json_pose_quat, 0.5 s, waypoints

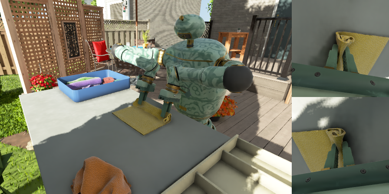R 449 -75 828, 34 0 -94, -94 -10 -34, 12. L 445 109 827, 34 1 -94, 94 3 34, 14. Base. Camera 975 620 1232, -58 -72 -39, -78 62 1
{"right": {"position": [0.449, -0.075, 0.828], "rotation": [0.114, -0.731, 0.661, -0.130], "gripper": 0.012}, "left": {"position": [0.445, 0.109, 0.827], "rotation": [0.119, 0.686, 0.707, 0.124], "gripper": 0.014}, "base": [0.000, 0.000, 0.000]}

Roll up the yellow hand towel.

{"right": {"position": [0.445, -0.075, 0.838], "rotation": [0.020, -0.739, 0.673, -0.027], "gripper": 0.006}, "left": {"position": [0.440, 0.111, 0.839], "rotation": [0.021, 0.696, 0.717, 0.027], "gripper": 0.003}}
